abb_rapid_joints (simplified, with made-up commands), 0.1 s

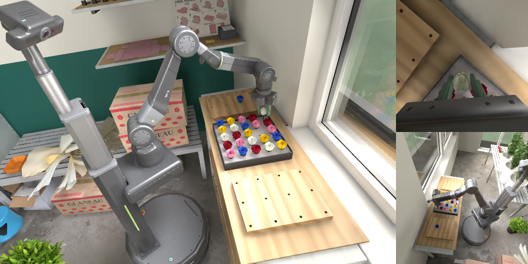R joints 20 44 67 4 63 -37, 611 -254 95, 12 3 -99, 26 -97 0, 35. Torso joints 456. Base. Camera -156 -852 751, 41 67 -62, 79 -60 -12
MoveAbsJ [20.0,44.4,66.9,4.3,63.1,-36.9], v10, fine, tool0;
g_MoveTo 34.8;
Set_torso [456.3];
Set_base [0.0,0.0,0.0];

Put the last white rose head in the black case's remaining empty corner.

MoveAbsJ [20.0,45.6,67.8,4.3,60.8,-37.1], v150, fine, tool0;
g_MoveTo 33.2;
Set_base [0.0,0.1,0.0];
